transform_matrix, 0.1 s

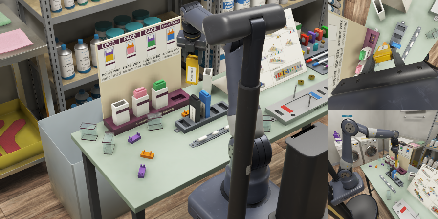R 548 -150 271, 16 -16 -97, -80 -60 -3, 47. Base. Camera -764 875 1245, 67 -45 -59, -57 -82 -2
matrix: 0.583 -0.797 0.158 0.548 -0.781 -0.604 -0.161 -0.150 0.224 -0.030 -0.974 0.271; gripper: 0.047
base: 0.000 0.000 0.000

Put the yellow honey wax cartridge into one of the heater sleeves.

matrix: 0.689 -0.700 0.190 0.566 -0.688 -0.713 -0.135 -0.098 0.230 -0.038 -0.972 0.279; gripper: 0.039
